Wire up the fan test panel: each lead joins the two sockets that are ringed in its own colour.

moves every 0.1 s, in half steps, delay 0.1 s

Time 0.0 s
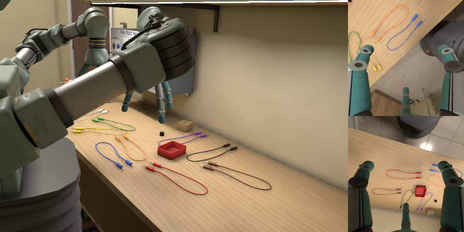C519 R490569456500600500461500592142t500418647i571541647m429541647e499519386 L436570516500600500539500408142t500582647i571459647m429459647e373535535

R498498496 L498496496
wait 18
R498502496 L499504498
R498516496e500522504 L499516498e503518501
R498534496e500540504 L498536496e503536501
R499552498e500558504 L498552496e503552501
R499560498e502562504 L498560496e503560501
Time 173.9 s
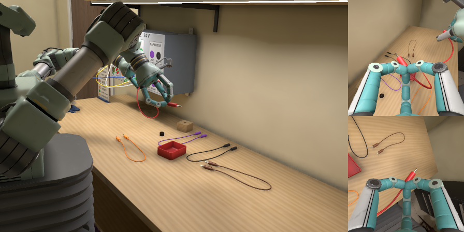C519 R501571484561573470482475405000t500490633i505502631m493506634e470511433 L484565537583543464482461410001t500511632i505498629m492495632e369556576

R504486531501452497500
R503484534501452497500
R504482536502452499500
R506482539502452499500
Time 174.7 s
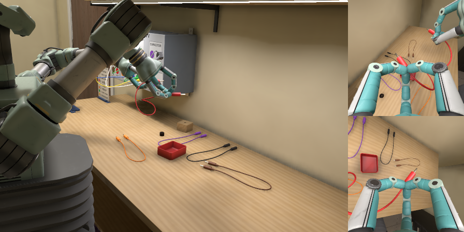C519 R503567498569572507535476409000t500490633i505502631m493506634e476510426 L484565536583543464482461410001t500511632i505498629m492495632e369556576

hold
hold
hold
hold
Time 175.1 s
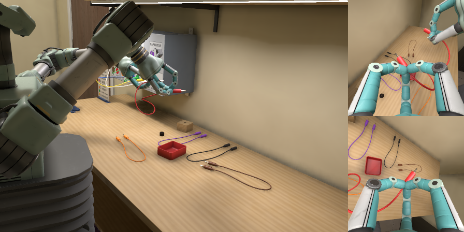C519 R504565502568572514542477412000t500490633i505502631m493506634e477511425 L484565537583543464482461410001t500511632i505498629m492495632e369556576

hold
L500496496
R500498496 L501496493
hold
L499496494
R500498496
hold
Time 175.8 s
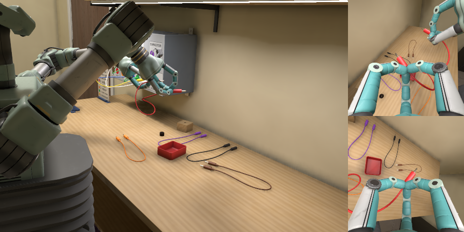C519 R504565502568572514542477412000t500490633i505502631m493506634e477511425 L484565536583543464482461410001t500511632i505498629m492495632e369556576

hold
B500502502
B499510507
B497522516
B494535525
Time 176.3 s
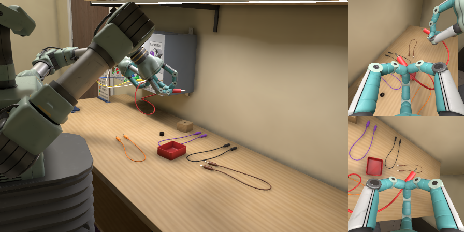C519 R503565504568572515543477413000t500490633i505502631m493506634e476511427 L482565538584543466483461409001t500511632i505498629m492495632e367556577

B492545533
B491552538
B491556541
B491557542
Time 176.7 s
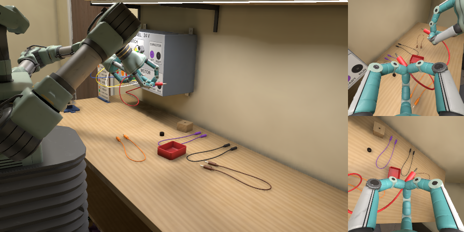C519 R483565532566572521552477418000t500490633i505502631m493506634e466511449 L459565564587542474492461408001t500511632i505498629m492495632e345556588

B491555540
B492549537
B493541531
B495530523
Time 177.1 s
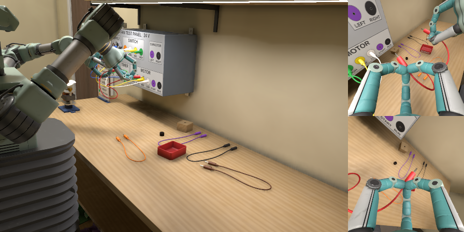C519 R459565560564572528560476424000t500490633i505502631m493506634e452511476 L432565589589542483502460408001t500511632i505498629m492495632e315556601

B497518513
B499508506
B501509507
R502498495500498500500 B503519514
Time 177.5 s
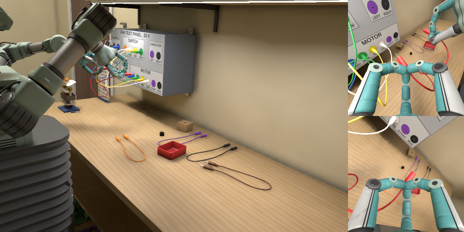C519 R451565568562572531563477426000t500490633i505502631m493506634e445510486 L423565596590543487505461408001t500511632i505498629m492495632e303555605

L493498504500500500500 B504533523
L485502514 B505544531
L486500512 B505552537
B505556541
